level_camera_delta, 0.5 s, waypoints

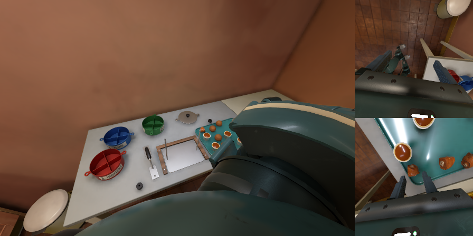R 419 514 436, 0 100 0, -17 0 99, 42. L -470 335 -88, 0 100 0, -23 1 97, 110. Base. Head -44 42. Camera 573, 0 67 75, 100 0 0

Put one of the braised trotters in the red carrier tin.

R501529499500498500500 L500500500 B500500500 E501500
